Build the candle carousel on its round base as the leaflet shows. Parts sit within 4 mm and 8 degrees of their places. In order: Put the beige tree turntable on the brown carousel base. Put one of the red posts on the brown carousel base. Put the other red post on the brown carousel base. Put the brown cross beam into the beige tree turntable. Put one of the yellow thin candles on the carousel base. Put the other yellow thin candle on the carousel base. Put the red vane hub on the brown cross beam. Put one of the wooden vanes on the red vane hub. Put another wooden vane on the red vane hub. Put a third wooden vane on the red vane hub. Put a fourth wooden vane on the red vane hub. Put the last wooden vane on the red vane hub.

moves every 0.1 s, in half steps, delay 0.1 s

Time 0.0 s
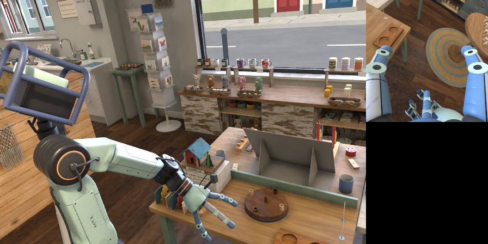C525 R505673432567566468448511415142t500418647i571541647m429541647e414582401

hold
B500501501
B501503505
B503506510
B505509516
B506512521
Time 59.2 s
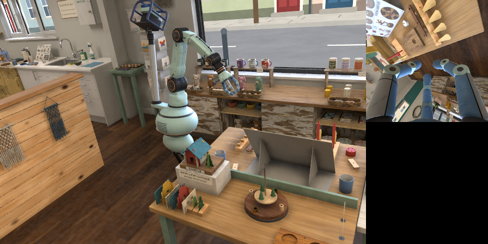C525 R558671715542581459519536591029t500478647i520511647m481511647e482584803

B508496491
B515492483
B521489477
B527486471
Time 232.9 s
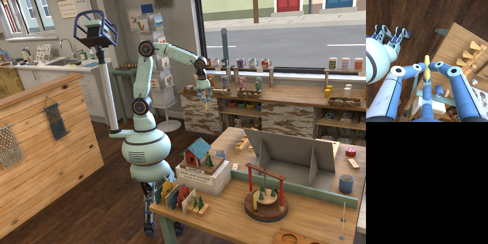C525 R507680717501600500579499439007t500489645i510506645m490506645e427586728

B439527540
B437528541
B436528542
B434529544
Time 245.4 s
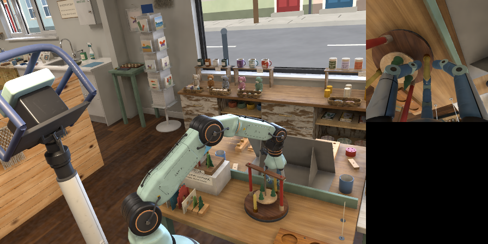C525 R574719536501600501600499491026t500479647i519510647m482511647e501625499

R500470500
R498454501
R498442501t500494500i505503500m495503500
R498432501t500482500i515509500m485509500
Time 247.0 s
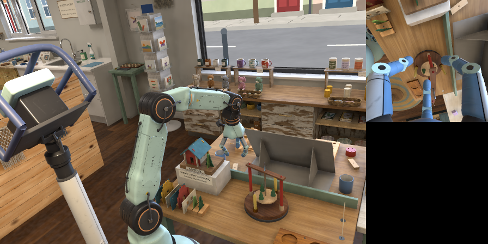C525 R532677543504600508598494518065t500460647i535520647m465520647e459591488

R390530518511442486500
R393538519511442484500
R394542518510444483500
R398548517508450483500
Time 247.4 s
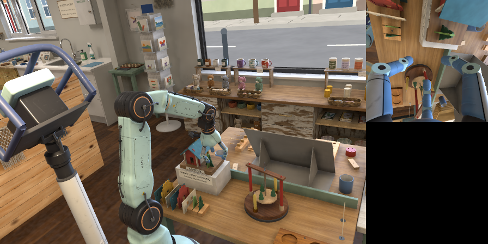C525 R508683548510598520580481556065t500460647i535520647m465520647e442585481

R404550516506456484500
R421548513505464487500
R435542511505474491500
R455532507502484495500
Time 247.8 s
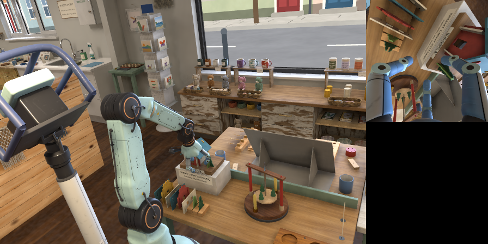C525 R484694552514594530549467581065t500460647i535520647m465520647e434584477

R471520504501492497500
R486510502
hold
hold
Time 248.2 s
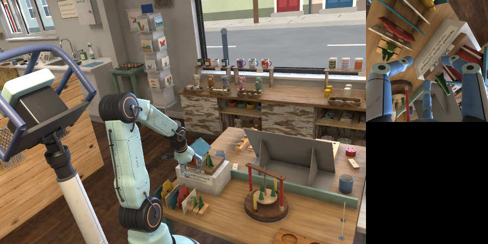C525 R477699553515594532541465584065t500460647i535520647m465520647e433584478

hold
B503501499
B510504496
R498500501 B520508492
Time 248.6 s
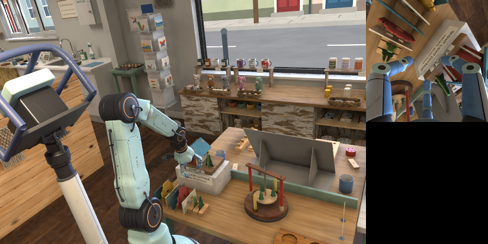C525 R477699553514594532542465584065t500460647i535520647m465520647e432584478

B531513489
B541517485
B549520482
B554521480
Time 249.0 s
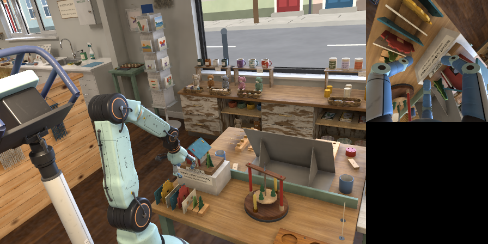C525 R467699554515594532545465582065t500460647i535520647m465520647e420584481

B558523478
B560524477
B560524477
B559523478
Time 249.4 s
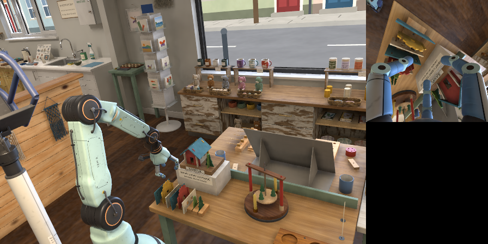C525 R447699558517594531550465579065t500460647i535520647m465520647e395584487

B556522479
B550520481
B543517484
B534513487
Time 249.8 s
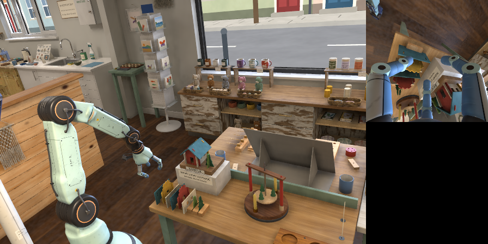C525 R427699562519594529555465576065t500460647i535520647m465520647e371584495

B524510490
B513506495
B505502498
B502499499
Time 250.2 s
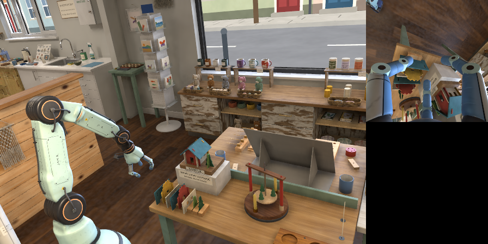C525 R418699565521594529557465574065t500460647i535520647m465520647e360584499

B504497497
B509496494
B513494492
B516493491
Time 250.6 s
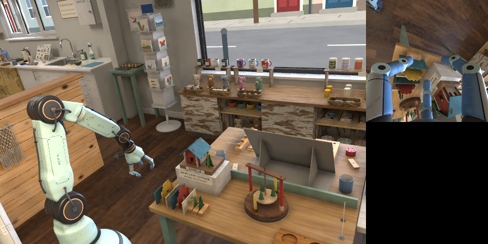C525 R419699566520594529558465574065t500460647i535520647m465520647e360584502

B519491489
B521489487
B524488485
B527486483
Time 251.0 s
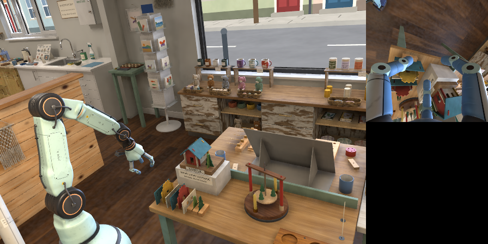C525 R419699572521594528560465572065t500460647i535520647m465520647e358584510

B530485481
B532483479
B535482477
B538480476
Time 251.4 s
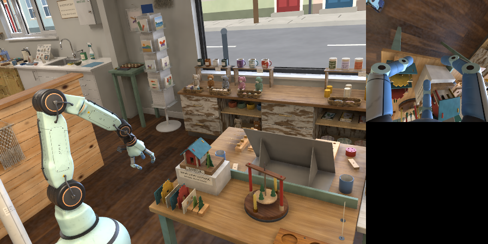C525 R420699582523594527564465568065t500460647i535520647m465520647e355584523

B541479475
B543478473
B545476471
B547475470
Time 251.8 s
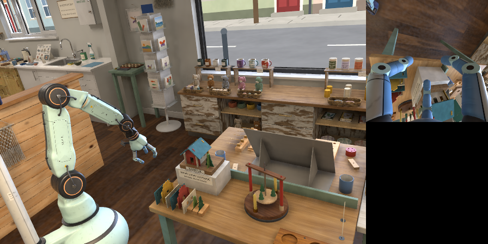C525 R421699594525594525569465564065t500460647i535520647m465520647e353584542

B549474469
B552472467
B554471465
B556471465
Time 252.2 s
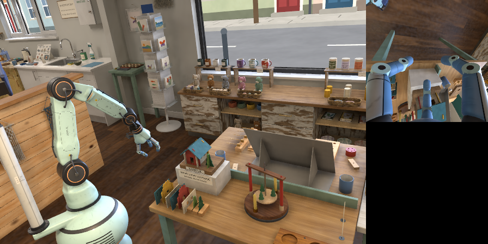C525 R425699612527594522575465556065t500460647i535520647m465520647e352584565

B557470464
B558468463
B560467461
B562467460
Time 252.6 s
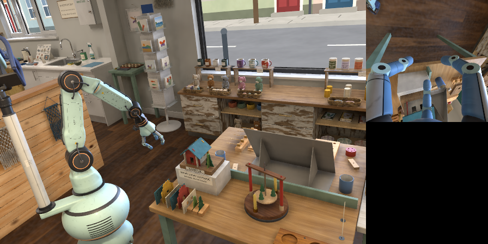C525 R431699631530594519581465547065t500460647i535520647m465520647e353584592

B562467460
B563466460
B565465459
B566465458
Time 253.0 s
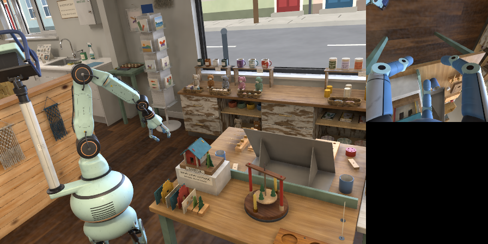C525 R439699648531594516585465539065t500460647i535520647m465520647e358584621

B566464458
B566464458
B566464458
B567464457
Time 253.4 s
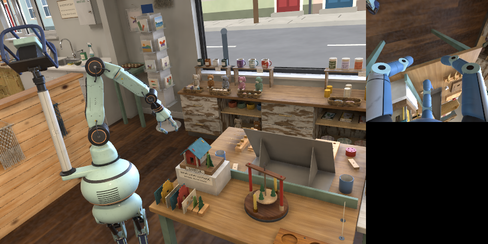C525 R451699667533594512590465527065t500460647i535520647m465520647e368584651

B567463456
B566464457
B567464457
B567464458
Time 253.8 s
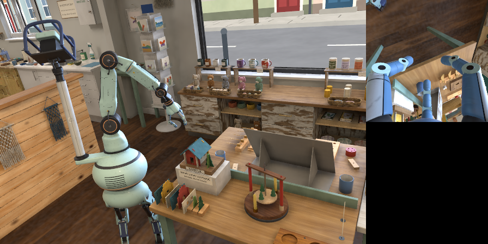C525 R468699687535594507593465514065t500460647i535520647m465520647e381584680

B566464458
B565465459
B564466459
B563466459
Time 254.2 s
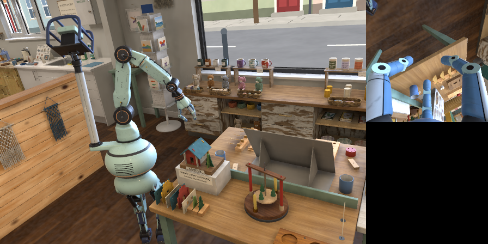C525 R485699702535594502594465502065t500460647i535520647m465520647e398584707

B561467461
B561467461
B559468462
B558469463
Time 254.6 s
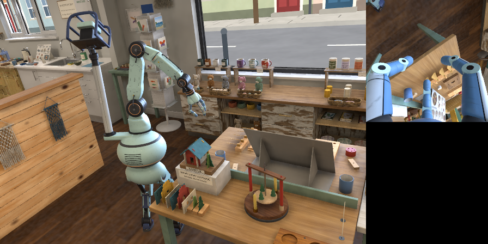C525 R503699714535594498593465490065t500460647i535520647m465520647e416584730

B557470464
B555471466
B553472467
B550473468
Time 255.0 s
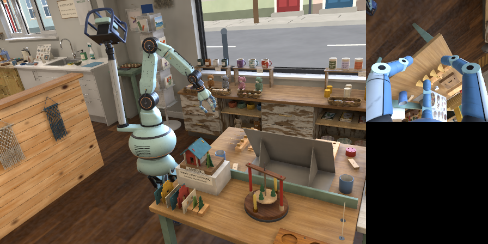C525 R520699724535594494592465480065t500460647i535520647m465520647e436584748

B549474468
B546476470
B544477472
B541479474
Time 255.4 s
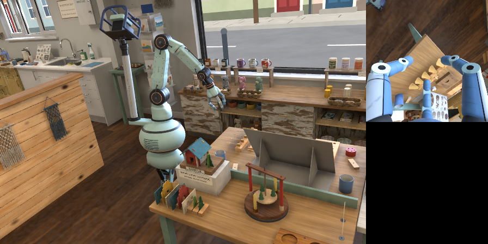C525 R536699730534594491589465471065t500460647i535520647m465520647e454584763

B539480475
B537481477
B534482479
B531484480
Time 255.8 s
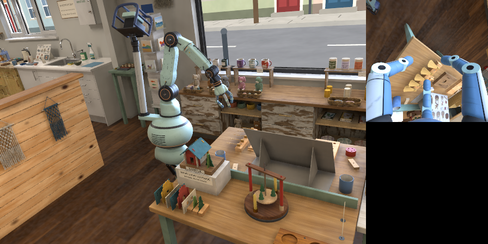C525 R548699734533594488587465465065t500460647i535520647m465520647e470584773

B528486482
B526487484
B523488486
B519490488
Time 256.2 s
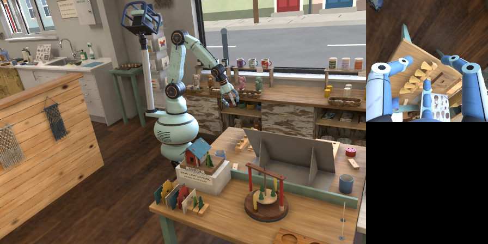C525 R558699736532594486585465460065t500460647i535520647m465520647e482584780

B516492490
B513494492
B510495493
B507496495
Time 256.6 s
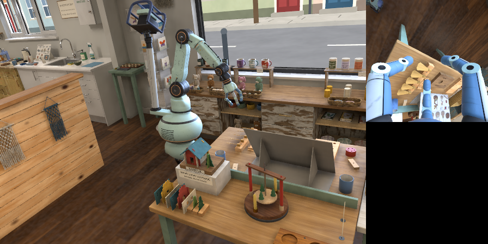C525 R564699738532594485583465457065t500460647i535520647m465520647e489584783

B504498498
hold
hold
hold
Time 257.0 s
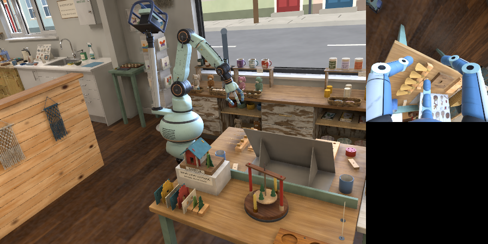C525 R565699738532594485583465457065t500460647i535520647m465520647e491584784

hold
hold
B501500499
B504499495
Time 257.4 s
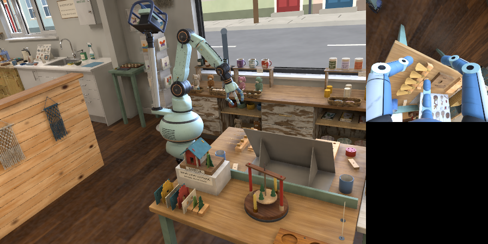C525 R565699738532594485583465457065t500460647i535520647m465520647e491584784

B509497490
B515495484
B520493479
B525492474
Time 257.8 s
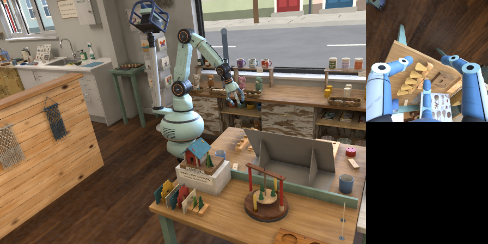C525 R566699737532594485582465455065t500460647i535520647m465520647e494584786

B530490468
B534488462
B538487458
B543485454
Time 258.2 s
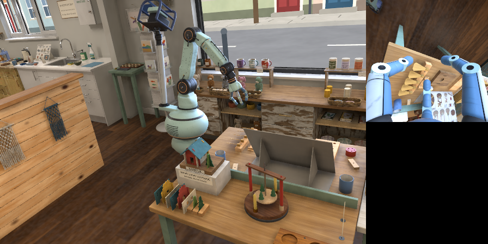C525 R572699736530594481577465447065t500460647i535520647m465520647e504584791

B546483450
B550482445
B553481441
B557479438
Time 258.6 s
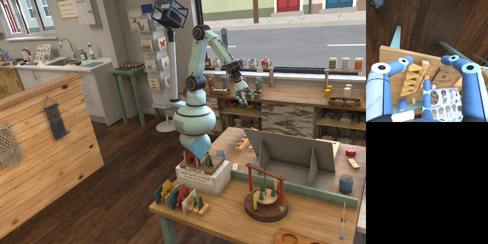C525 R580699734527594478569465437065t500460647i535520647m465520647e522584798

B559478435
B561477433
B564476430
B565475428
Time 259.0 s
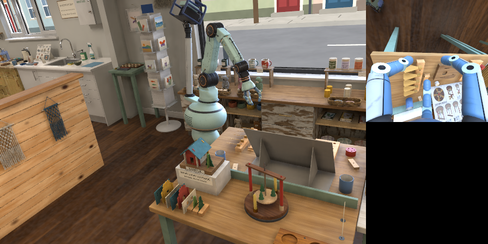C525 R590699729522594473556465425065t500460647i535520647m465520647e546584803

B566474427
B568474426
B569474425
B569474424
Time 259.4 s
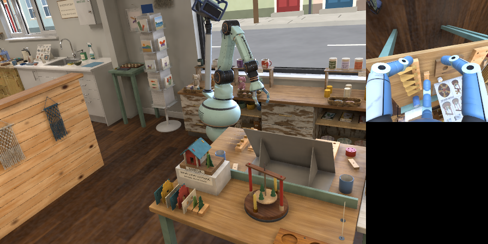C525 R601699720516594469538465414065t500460647i535520647m465520647e575584802

B568474424
B567474425
B568474425
B566475428
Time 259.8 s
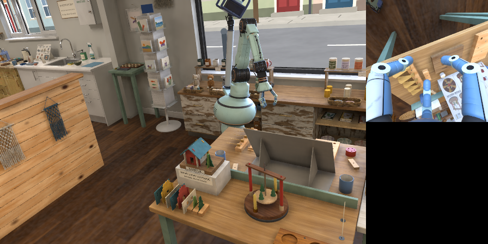C525 R610699708507594466515465408065t500460647i535520647m465520647e603584795

B565475429
B563476431
B560477433
B558478436
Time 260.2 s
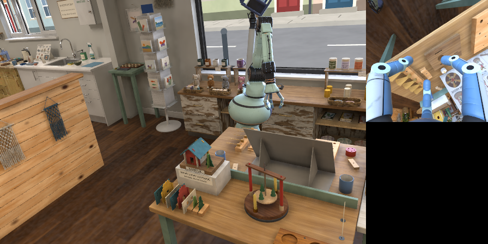C525 R615699697500594465497465406065t500460647i535520647m465520647e627584782

B555480440
B552481443
B548483447
B545484451
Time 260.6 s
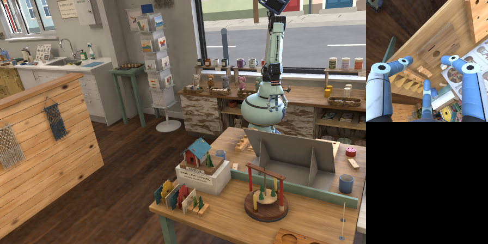C525 R618699684493594466477465409065t500460647i535520647m465520647e645584767

B540486456
B536487460
B532489465
B527491471
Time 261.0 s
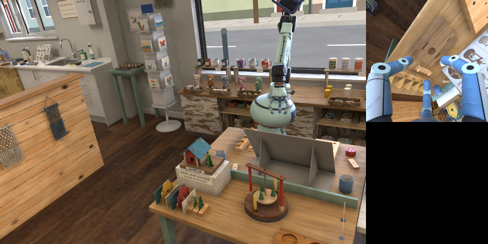C525 R618699676488594467465465413065t500460647i535520647m465520647e657584755

B522493476
B517495481
B512496487
B507498493
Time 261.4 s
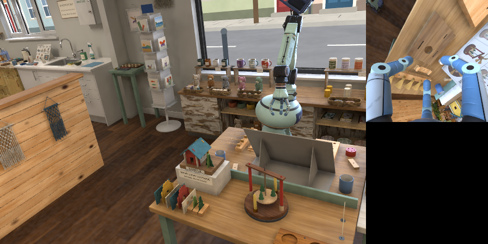C525 R618699672486594468459465416065t500460647i535520647m465520647e662584747

hold
hold
R508500494
R522504481500498500500
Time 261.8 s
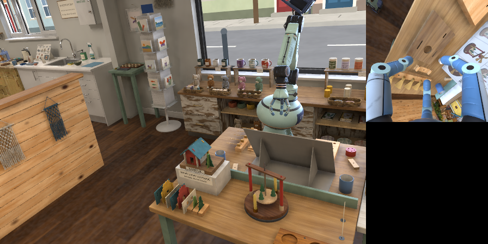C525 R618699671485594468457465417065t500460647i535520647m465520647e663584745

R537506466500494500500
R550508456498492501500
R565510445496488500500
R576512435491484500500
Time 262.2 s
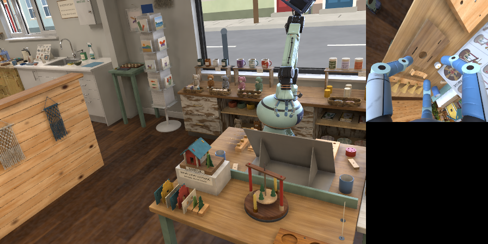C525 R625701664486593467460464415065t500460647i535520647m465520647e664585743

R580512429488480499500
R582514429486478498500
R582516429486478498500
R585516430488478497500
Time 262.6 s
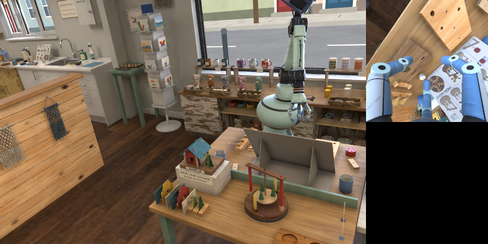C525 R640703651490591460470459414065t500460647i535520647m465520647e666587736

R584516428490476498500
R584518428496476500500
R582518429505476502500
R583518426512478503500
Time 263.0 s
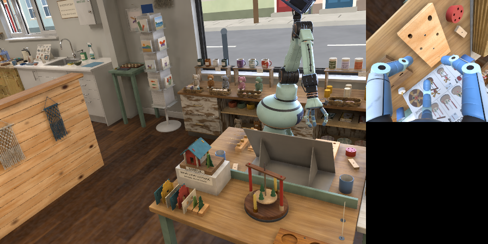C525 R661707634499588453486454413065t500460647i535520647m465520647e670592725

R581522427521480504500
R577526431528480505500
R566528438531482506500
R560530443530486504500
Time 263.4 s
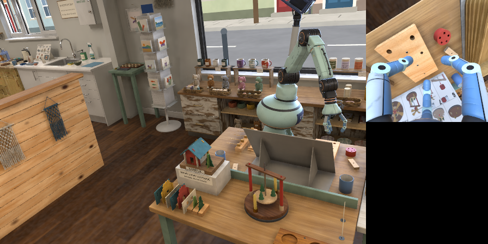C525 R677711621502594465500465406065t500460647i535520647m465520647e675603710

R554534450528488503500
R550540454526488504500
R539548465522490501500
R526552475517494499500
